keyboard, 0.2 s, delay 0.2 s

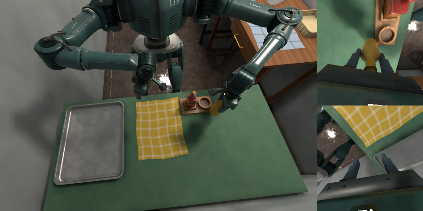R -96 582 346, -23 97 7, -26 0 -96, 64. L 287 640 296, 0 100 0, 15 0 99, 53. Base. Camera 796, -2 91 42, 100 2 0

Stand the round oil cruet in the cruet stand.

L> a13 f3 w25 x9
